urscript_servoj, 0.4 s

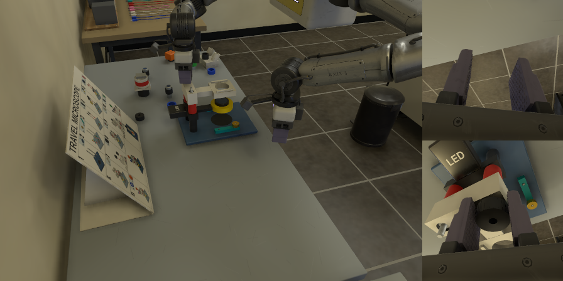R joints 63 4 -76 88 62 -99 96, 472 78 190, 0 0 -100, -31 -95 0, 33. L joints 77 91 -110 134 66 -67 21, 280 409 159, 0 0 -100, -45 -89 0, 44. Torso joints 388. Base. Camera 645 1016 694, -21 -74 -64, -96 27 -1
servoj([1.1035, 0.0758, -1.3313, 1.5394, 1.0891, -1.7360, 1.6800]) # right
rq_move(166) # right
servoj([1.3487, 1.5872, -1.9175, 2.3363, 1.1566, -1.1658, 0.3626]) # left
rq_move(137) # left
set_torso([0.388])
set_base([0.000, 0.000, 0.0000])

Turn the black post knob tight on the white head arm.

servoj([1.1030, 0.0748, -1.3308, 1.5393, 1.0889, -1.7370, 1.6854]) # right
rq_move(122) # right
servoj([1.3485, 1.5862, -1.9176, 2.3364, 1.1564, -1.1656, 0.3637]) # left
set_base([0.000, 0.000, 0.0001])
